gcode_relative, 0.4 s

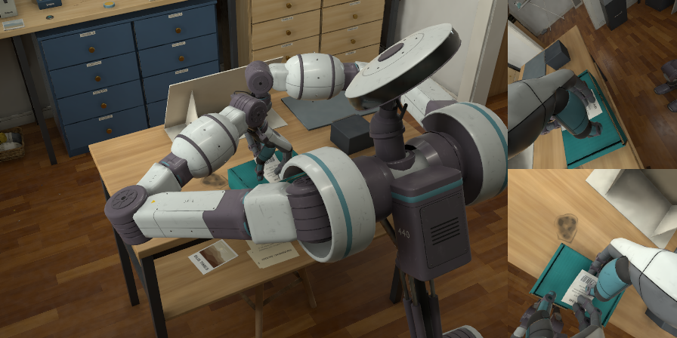R 635 41 970, -67 -4 -74, 74 5 -67, 17, tips 21 40 153, 30 79 155, 6 76 154. L 552 61 958, -1 23 -97, -8 97 23, 52, tips 21 -22 153, 30 -94 155, 6 -94 154. Base. Camera -710 718 2101, 71 -34 -62, -45 -89 -2

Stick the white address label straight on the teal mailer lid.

T1 G91 G1 X0.0 Y0.0 Z0.0 A0.0 B0.0 C0.0 S15.2
T1 M100 (middle) 0.0 -0.9 0.2
T2 G91 G1 X0.0 Y0.0 Z0.0 A0.0 B0.0 C0.0 S56.4
